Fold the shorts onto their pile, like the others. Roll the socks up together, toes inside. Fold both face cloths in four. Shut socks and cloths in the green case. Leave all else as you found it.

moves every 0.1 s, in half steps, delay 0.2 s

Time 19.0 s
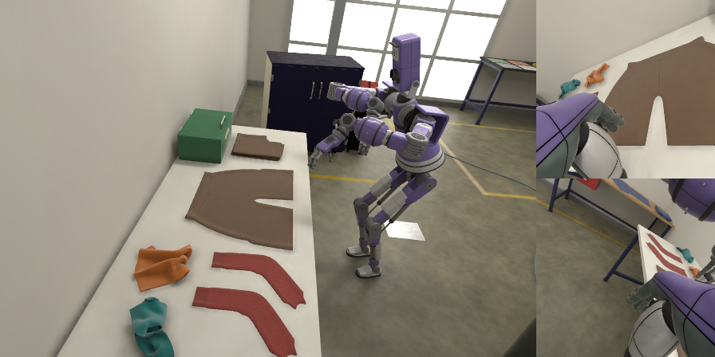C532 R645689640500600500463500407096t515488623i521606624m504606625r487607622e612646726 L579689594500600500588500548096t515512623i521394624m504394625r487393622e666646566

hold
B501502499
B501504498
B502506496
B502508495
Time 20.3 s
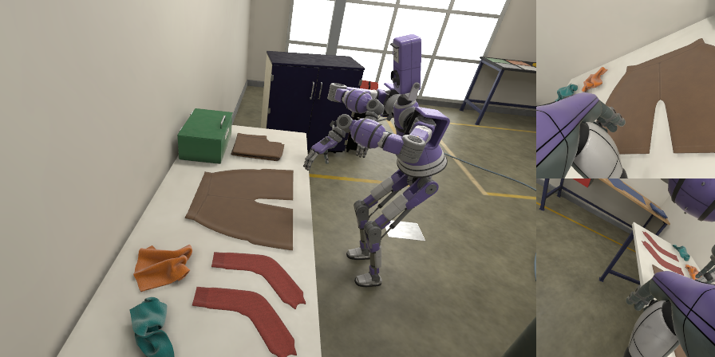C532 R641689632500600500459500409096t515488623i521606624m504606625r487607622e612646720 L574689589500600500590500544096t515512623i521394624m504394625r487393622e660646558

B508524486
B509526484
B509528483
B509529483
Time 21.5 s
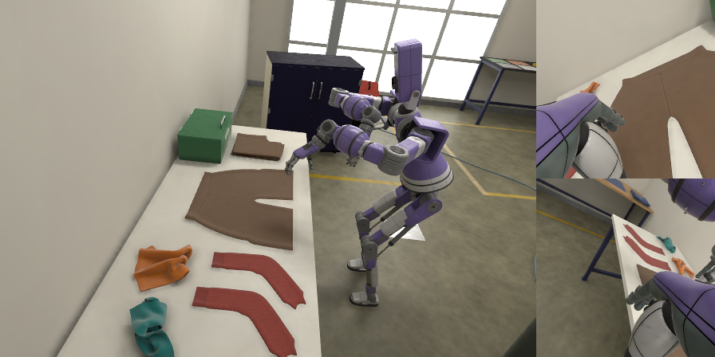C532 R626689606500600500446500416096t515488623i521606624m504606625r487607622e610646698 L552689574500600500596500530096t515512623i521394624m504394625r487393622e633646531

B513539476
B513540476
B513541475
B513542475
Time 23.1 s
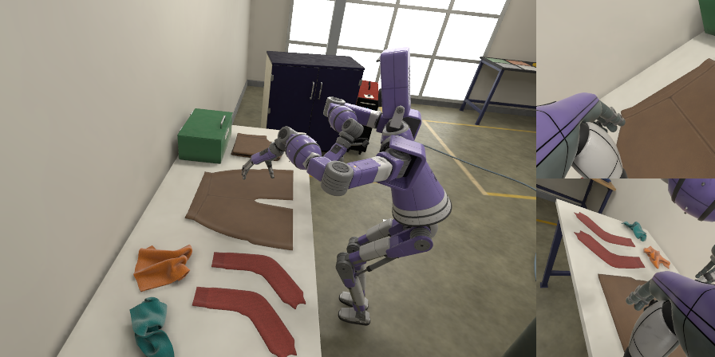C532 R586689566500600500424500435096t515488623i521606624m504606625r487607622e598646659 L507689556500600500600500501096t515512623i521394624m504394625r487393622e573646492

B513540476
B512538477
B512537478
B512537478
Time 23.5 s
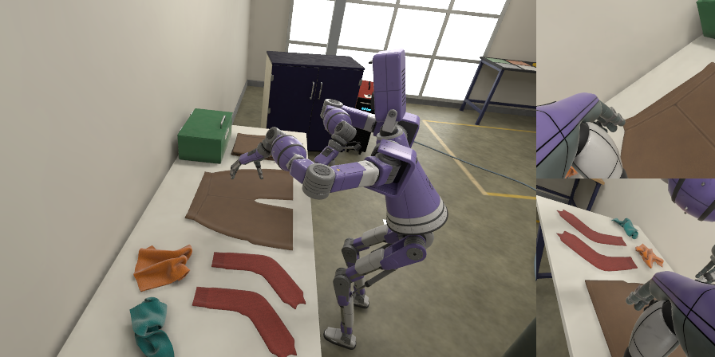C532 R575689558500600500420500441096t515488623i521606624m504606625r487607622e593646649 L495689553500600500600500494096t515512623i521394624m504394625r487393622e556646485

B512536479
B511534479
B511534480
B510532481
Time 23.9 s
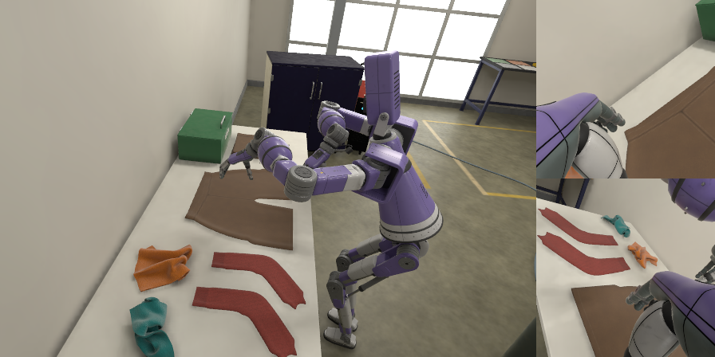C532 R564689551500600500416500446096t515488623i521606624m504606625r487607622e588646641 L484689552500600500599500488096t515512623i521394624m504394625r487393622e541646480

B509531482
B509529482
B509527483
B508526484
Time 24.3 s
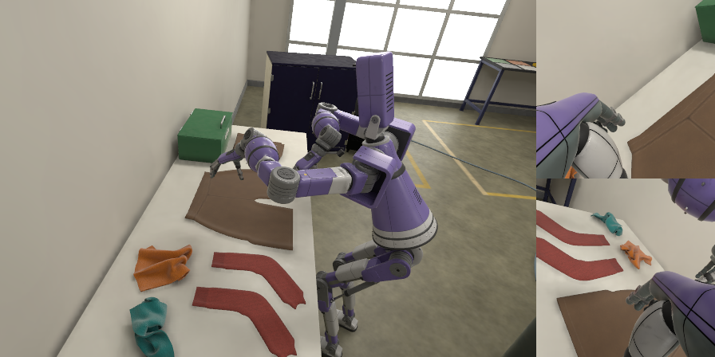C532 R555689546500600500413500450096t515488623i521606624m504606625r487607622e583646634 L475689551500600500598500482096t515512623i521394624m504394625r487393622e527646476

B508525485
B507523487
B507521488
B506519489
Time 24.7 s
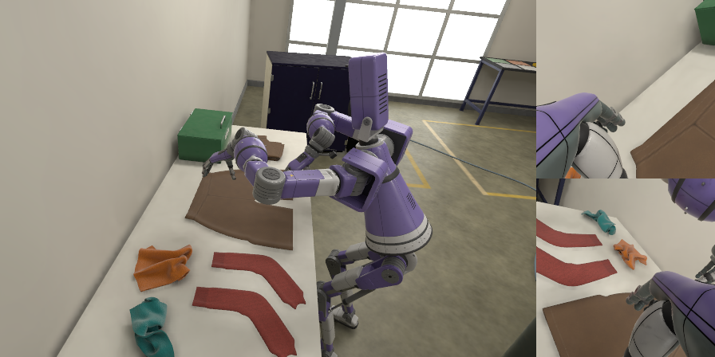C532 R547689542500600500411500455096t515488623i521606624m504606625r487607622e579646629 L467689551500600500598500478096t515512623i521394624m504394625r487393622e515646473

B505517489
B504515490
B504514491
B504512493
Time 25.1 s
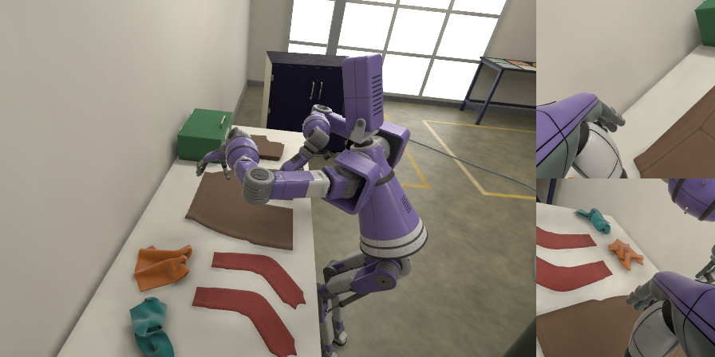C532 R541689539500600500409500457096t515488623i521606624m504606625r487607622e576646625 L461689551500600500597500475096t515512623i521394624m504394625r487393622e507646472

B503510494
B503508495
B502506497
B501504498
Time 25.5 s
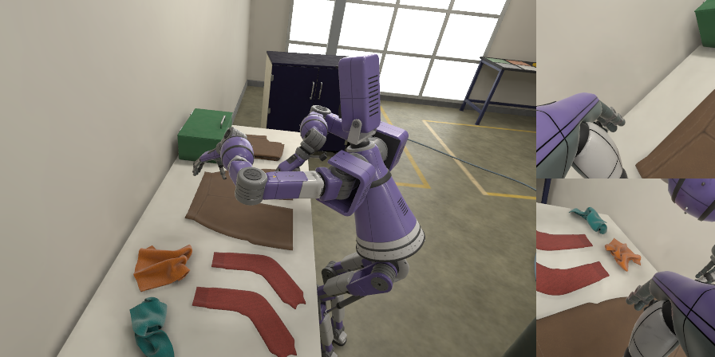C532 R537689538500600500409500459096t515488623i521606624m504606625r487607622e574646623 L458689551500600500596500473096t515512623i521394624m504394625r487393622e501646471

hold
hold
hold
hold
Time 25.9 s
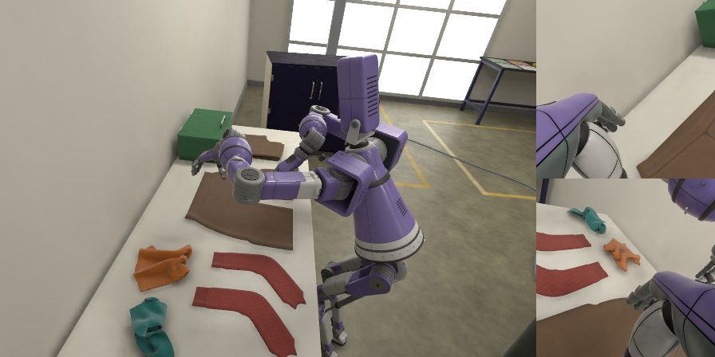C532 R536689537500600500408500460096t515488623i521606624m504606625r487607622e573646622 L457689551500600500596500472096t515512623i521394624m504394625r487393622e499646471

hold
R499510486500502500500t500501500i500499500m500499500r500499500 L493510495t500499500i500501500m500501500r500501500
R500520471500506500500t500506501i500494501m500493500r500493500 L484522491t500494501i500506501m500507500r500507500
R501532457500510500500t500511501i500489501m500488500r500488500 L475538487500498500500t500489501i500511501m500512500r500512500
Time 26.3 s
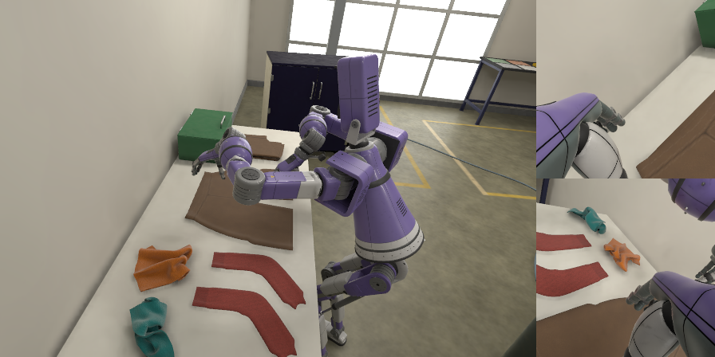C532 R536689537500600500408500460096t515488623i521606624m504606625r487607622e573646622 L457689551500600500596500472096t515512623i521394624m504394625r487393622e499646471

R501540449500512500500t500515501i500486501m500488500r500488500 L470548484t500485501i500514501m500512500r500512500
R503548446500512500500t500513500i500488500m500488500r500488500 L468552484500496500500t500487500i500512500m500512500r500512500
R501550449500512500500t500501500i500500499m500499500r500494500 L470554486t500499500i500500499m500501500r500506500
R502554453500514500500t500511500i500495500m500496500r500493500 L473556487t500489500i500505500m500504500r500507500
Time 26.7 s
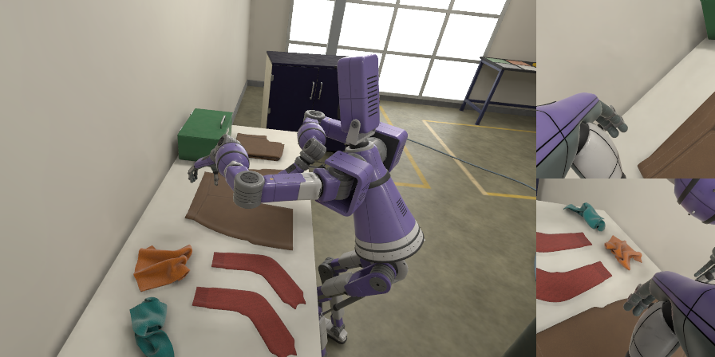C532 R536696528500600500406500466076t515502624i521591626m504593625r488593622e567649614 L452698549500600500596500473076t515498625i521409626m504407625r488406622e500648470

R501556455500514502500t500504500i500497500r500498500e478564443 L475560487500498500500t500496500i500503500r500502500
R501560459500514502500t500504500i500494500m500495500r500497500e489592447 L477562489500496500500t500496500i500506500m500505500r500503500
R501562465500514500500t500503500i500498500m500499500e500602453 L482562494t500498500i500502500m500501500
R500566471500514500500t501517499i500491500m500495500e511602457 L487564497500498502500t501483499i500509500m500505500e499534506
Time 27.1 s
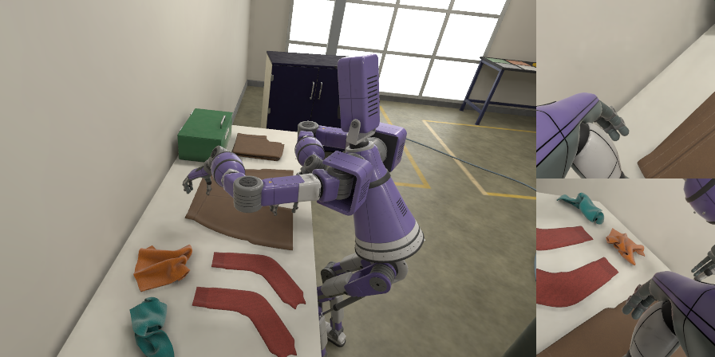C532 R537709517500600500403500477062t515510625i521586625m504588625r488586622e560663599 L446711546500600500597500476062t515490625i521414625m504413625r488414622e499654470

R499566478500512500500t500499500i500499500m500498500e521596465 L491564498500498502500t500501500i500501500m500502500
R500570482500508500500i500502500m500498500e531594471 L493568497i500498500m500502500
R501568485500506502500i500504500e534584478 L494564499t499509500
R502566489e537576484 L496560499
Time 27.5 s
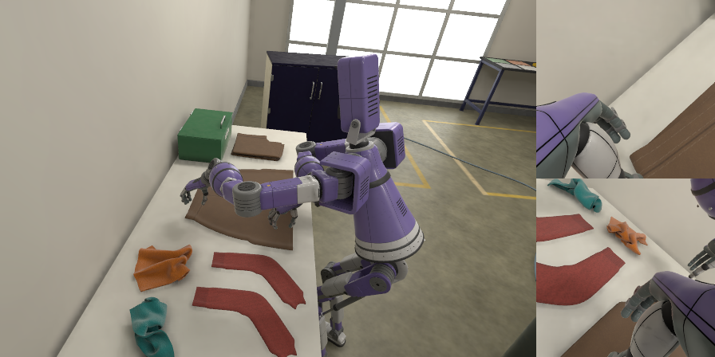C532 R537721513501600500401501485053t515515625i521581625m504585625r488585622e562679593 L444723545500600500597500477053t516485625i521419625m504416625r488415622e500659472

R501556494500502502500e534560489 L496548501
R500544498500502500500e529544494 L498538502
R500530498e522528495 L500526500
Re512514498 L500512502
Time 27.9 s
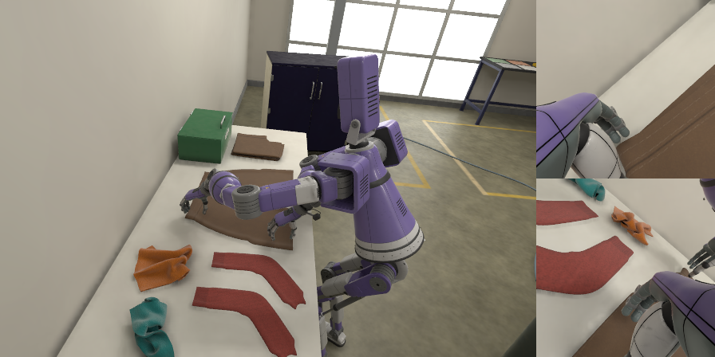C532 R537734511500600501401500487060t515509625i521584625m504584625r488585622e569694589 L443735545500600500597500477060t515491624i521416625m504416625r488415622e500664474

R500506500
hold
hold
hold
R500502500 L500502498
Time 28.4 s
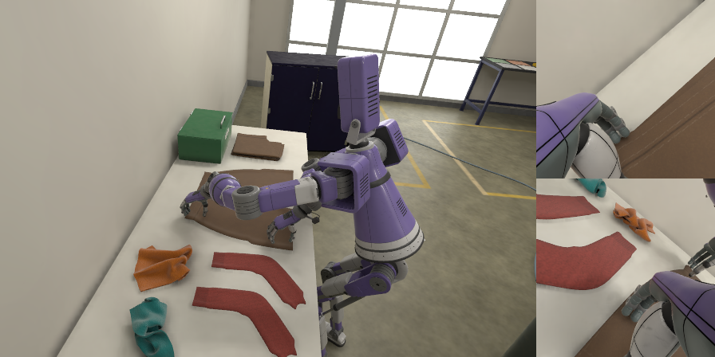C532 R537737511500600500401500488060t515509625i521584625m504584625r488585622e572698588 L443737545500600500597500477060t515491624i521416625m504416625r488415622e500665475

R500504500 L500504500
R500506500 L500506500
R500506500 L500506500
R500506500 L500506500
R500506500 L500506500
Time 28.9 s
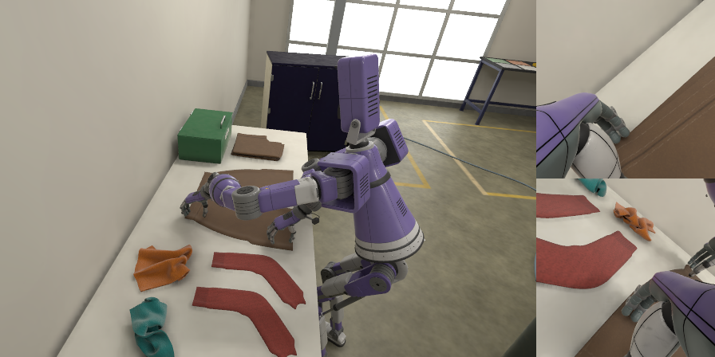C532 R537738511500600500401500488060t515509625i521584625m504584625r488585622e573699588 L443738545500600500597500477060t515491624i521416625m504416625r488415622e500666475

R500504500 L500506500
R500504500 L500506500
R500506500 L500506500
R500506500 L500506500
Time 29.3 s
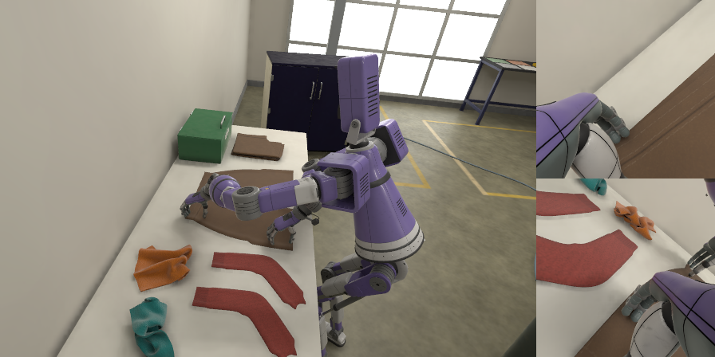C532 R537739511500600500401500488060t515509625i521584625m504584625r488585622e573699588 L443739545500600500597500477060t515491624i521416625m504416625r488415622e500666475

R500506500 L500506500
R500506500 L500506500
hold
hold
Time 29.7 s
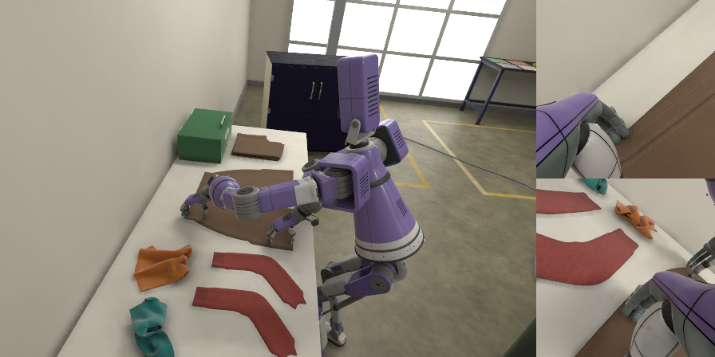C532 R537740511500600500401500488060t515509625i521584625m504584625r488585622e573699588 L443740545500600500597500477060t515491624i521416625m504416625r488415622e500667476

hold
R500502500 L500502500
R500504500 L500504500
R500506500 L500506500
R500506500 L500506500
R500508500
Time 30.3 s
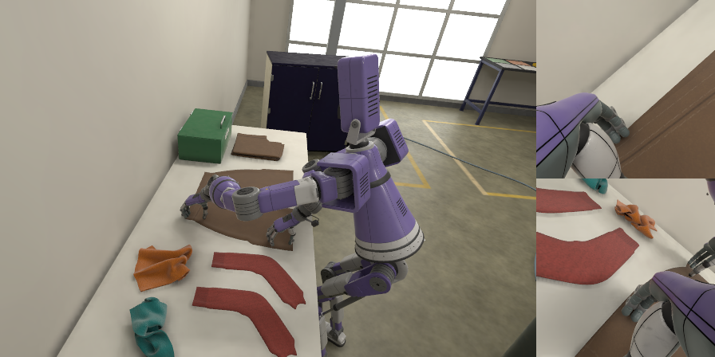C532 R537741511500600500401500488060t515509625i521584625m504584625r488585622e574700588 L443741545500600500597500477060t515491624i521416625m504416625r488415622e500667476

L500506500
R500506500 L500508500m500499500
Rt500501500
hold
Lt501500500
Ri500501500 Lm500499501
Rt501501500
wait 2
Rt500505500i500495500m500495500r500495500 Lt500495500i500505500m500505500r500505500
hold
Ri500495500r500495500 Lt500495500i500505500m500505500r500505500
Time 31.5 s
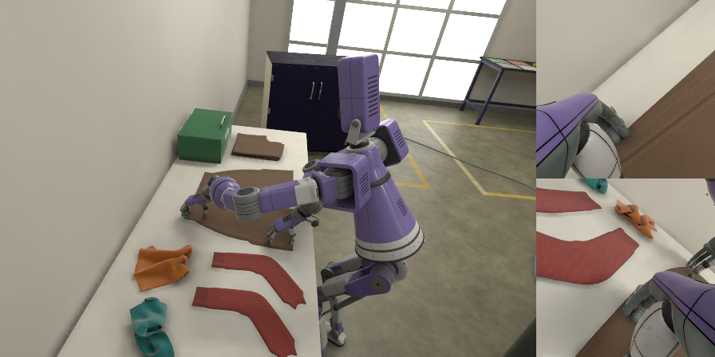C532 R537741511500600500401500488060t515509624i521584625m504584625r488585622e574700588 L443741545499600500597501477060t515491624i521416625m504416625r488415622e500667476

Rt501505500i500495500m500495500r500495500 Lt500495500i500505500m500505500r500505500
Ri500495500r500495500 Li500505500r500505500
Rt501505500i500495500m500495500r500495500 Li500505500m500504500r500505500
Rt500505500i500495500m500495500r500495500 Lt501495500i500505500m500504500r500505500
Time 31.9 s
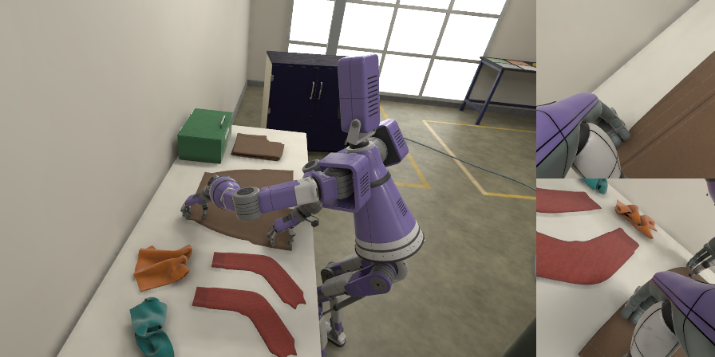C532 R537741511500600500401500488052t515513624i521579625m504580625r488578622e574700588 L443741545499600500597501477052t514488624i521421625m504422625r488422622e500667476

Ri500495500m500495500r500495500 L502508498500500498500i500505500m500504500r500505500
Rt500505500i500495500m500495500r500495500 Lt501495500i500505500m500504501r500505500
Rt501505500i501494500m500495500r500495500 Lt500494500i500505500m500504501r500505500
Rt501505500i501494500m500495500r500495500 L500506498t500494500i500505500m500504500r500505500
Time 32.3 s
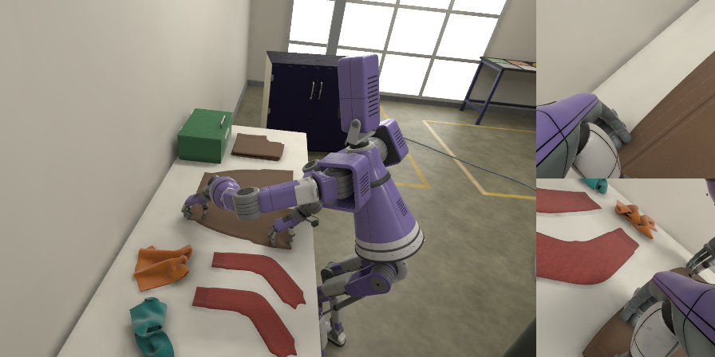C532 R537741511500600500401500488045t514516624i520575626m504576625r488571622e574700588 L443741545499600500597501477046t515487625i521426625m504427625r488428622e500667476

Rt501505500i500494500m500495500r500495500 L500508498t500494500i500505500m500505500r500505500
R502506502t500505500i500493500m500495500r500495500 Lt500494500i500505500m500505500r500505500
Rt500505500i500493500m500495500r500495500 Lt500494500i500505500m500505500r500505500
Rt500506500i500492499m500494500r500495500 Lt500493500i500505500m500505500r500505500
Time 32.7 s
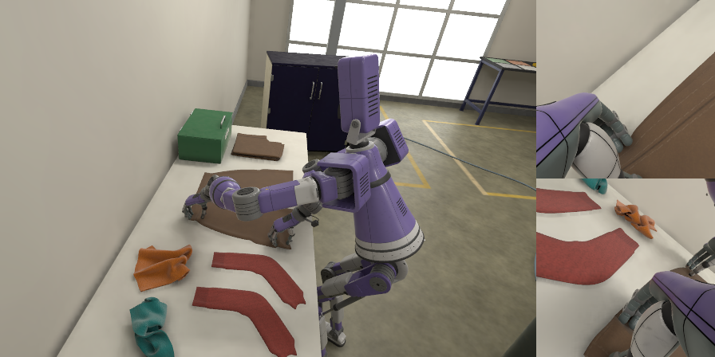C532 R536741511500600500401500488036t515519625i521570626m504571625r488565622e574700588 L442741545499600500597501477036t515482625i521431625m504432625r488435622e500667476

R500506500t501506500i500491499m500494500r500495500 Lt500492499i500506500m500505500r500505500
Rt501506500i500492499m500494500r500494500 Lt500491499i500506500m500505500r500505500
Rt501506500i500493500m500494500r500494500 Li500506500m500505500r500505500
Rt501507500i500494500m500494500r500494500 Lt500494500i500506500m500505500r500505500
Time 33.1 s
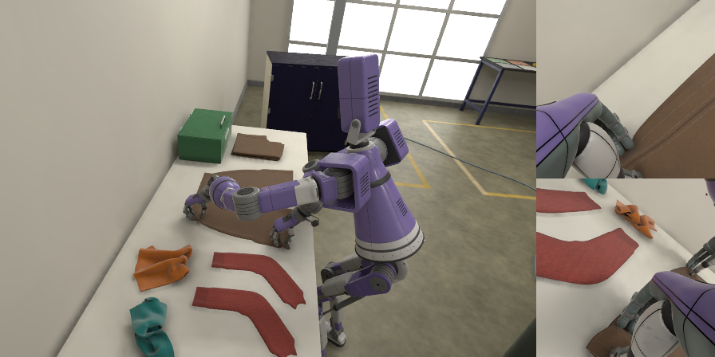C532 R537741511500600500401500488024t514524625i521562626m504565626r488558622e574700589 L443741545499600500597501477026t515478625i521436626m504437625r488441622e500667476

Rt500507500i500494500m500494500r500494500 Lt500495500i500506500m500505500r500505500
Rt500507499i500493499m501493499r500494500 Lt500494500i500507500m500505500r500506500
Rt500508499i500493499m501493499r500495499 L502508500t500492500i500508500m500505500r500506500
Rt501508500i500493499m500493499 Lt500491500i500509499m500506500
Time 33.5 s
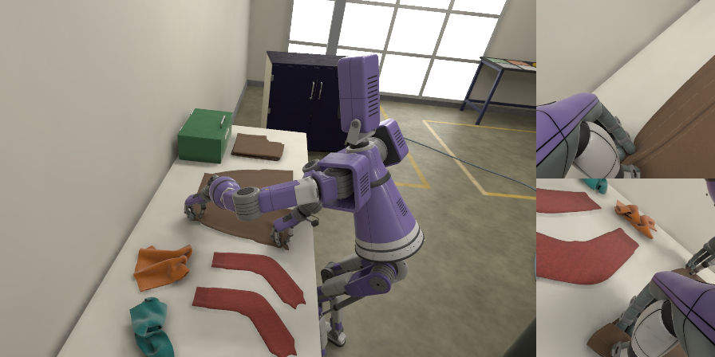C532 R537741511500600500401500488012t514530625i521555626m503560626r488551622e574700589 L442741545499600500597501477015t515472625i521442626m504443625r488448622e500667476

Rt501502499m500494499 Lt501492500i500508498m500506500
Rt501501499i500495498m500493499 L502508498t501495499m500506500
Ri500498499m500493499 Lt501488497i500505499m500502499
Rt500504499i500498499m500498499 Lt503474491i499513495m500506497
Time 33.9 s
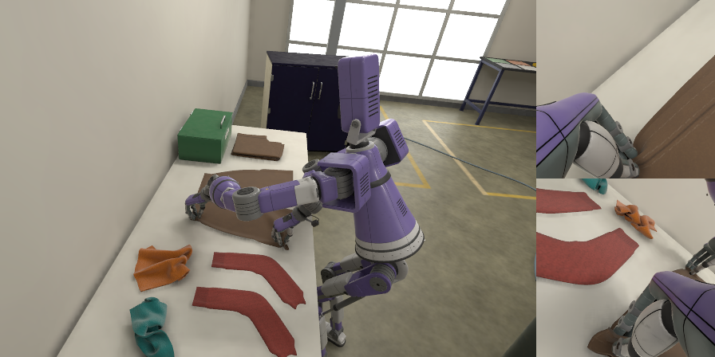C532 R537741511500600500401500488005t515532625i521549625m504554626r487547621e574700588 L443741545500600500597500477003t514467626i521450626m504449626r488453622e500667476

Rt502518495i499492497m501496497 Lt505462483i498519491m501508495
Rt503531488i498485493m501492495 L500506498t506459479i497521489m501510494
R502506500t505539482i497479489m501489494
Rt505538482 L498506498t506461480
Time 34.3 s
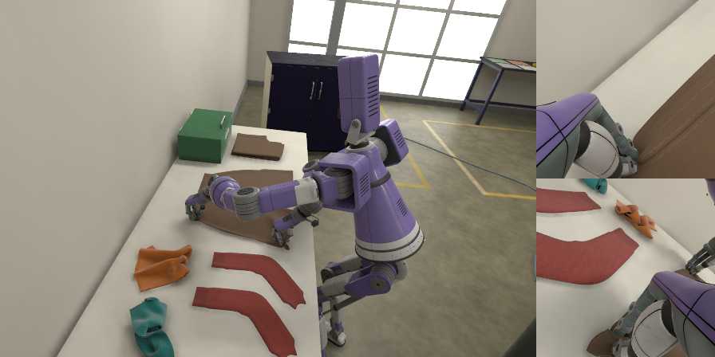C532 R537741511500600500401500488002t515532625i522547625m504552625r488547621e574700589 L443741545500600500597500477000t514464625i521452625m504452625r488453622e500667476

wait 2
Rm501489494 L500508498
R500508500
hold
R500506500t505538482
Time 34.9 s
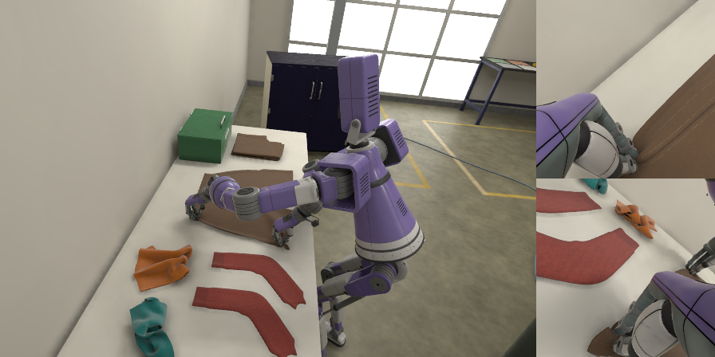C532 R537741511500600500401500488000t514534624i521548625m502550625r487547621e574700588 L443741545500600500597500477000t514463625i521452625m506452625r488453622e500667476

Rm503490495
hold
Ri497477488
hold
Rt505538481
Rm503489494
L498506498
hold
L498508498
hold
R500506500
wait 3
L500506498
hold
hold
L498508498
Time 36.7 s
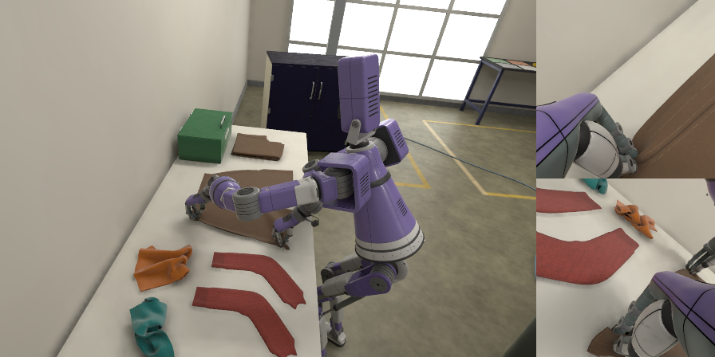C532 R537741511500600500401500488000t514535624i522549625m502550625r487547621e574700588 L443741545500600500597500477000t514463625i521452625m506452625r488453622e500667476

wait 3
R496492501e508510498 L502498500
R493474504e513518493 L506486501
R490454508e514520491 L509474502
R490438512e505508495 L511464506
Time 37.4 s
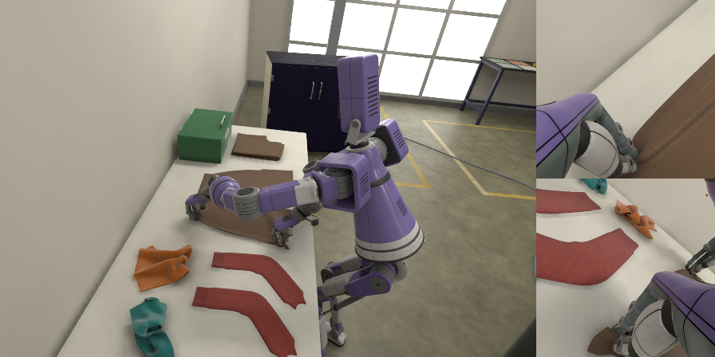C532 R536739511500600500401500488000t514535624i522549625m502550625r487547621e574700588 L443740545500600500597500477000t514463625i521451625m506452625r488453622e500667476

R489432517e492490502 L512460508
R492432520498500500500e478470513 L510462508
R495434524e472458524 L508466509498500500500
R495434526496498501500e469446535 L506468511496500499500
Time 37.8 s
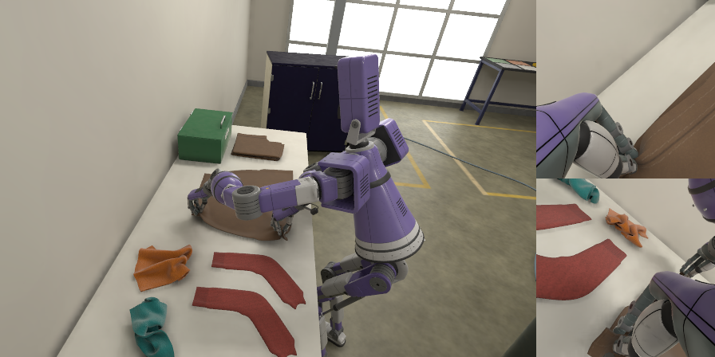C532 R534727514500600500401500488000t515535624i522549625m502550625r487547621e575702587 L446733546500600500597500477000t514463625i521451625m506452625r488453622e500665474

R496434529494498501500e468434544 L505470515496500499500
R498438531e472426551 L503472516496500499500
R499440535496498499500e480422551 L503472516496500501500
R498438537496496499500e487418556 L503474516496500501500
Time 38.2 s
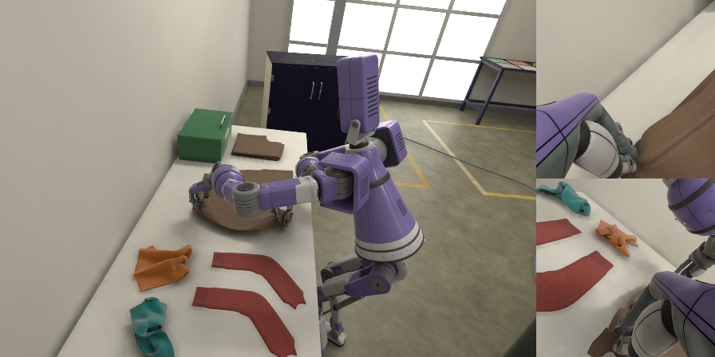C532 R533713519499600496401499487000t515535624i522549625m502550625r487547621e569691595 L447727549500600498597500477000t514463625i521451625m506452625r488453622e499662475

R498444539494496499500e498428556 L503478516496500501500
R497444544494498499500e509450551 L504476518496500499500
R498446547494498499500e519472549 L504476518496500499500
R501450551494496501500e527482549 L504476518496500501500
